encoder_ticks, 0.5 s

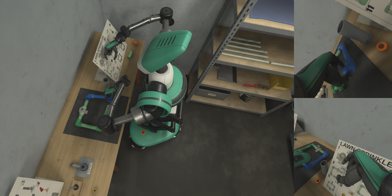R joints 56 91 -50 134 93 -38 36, 415 -172 217, -6 50 -86, 96 26 8, 24, tips 15 20 124, 15 74 125, 6 43 74, -10 40 66, -21 39 59. L joints 75 29 -98 127 26 -114 81, 375 83 64, 2 46 -89, -100 4 -1, 16, tips 17 -26 124, 15 -68 125, 6 -45 62, -10 -43 56, -22 -42 51. Torso joints 242. Base. Camera 79 607 1305, 2 -43 -90, -98 -17 7
2683,3083,1476,3576,3103,1615,2456,24,15,20,124,15,74,125,6,43,74,-10,40,66,-21,39,59,2905,2378,935,3489,2346,748,2969,16,17,-26,124,15,-68,125,6,-45,62,-10,-43,56,-22,-42,51,242,0,0,2048

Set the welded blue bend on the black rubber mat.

2682,3083,1476,3576,3102,1616,2457,24,15,19,124,15,74,125,6,43,74,-10,40,66,-21,39,59,2895,2377,926,3481,2334,758,2972,0,16,-40,121,17,-55,122,6,-46,62,-11,-44,56,-22,-42,51,242,0,0,2048
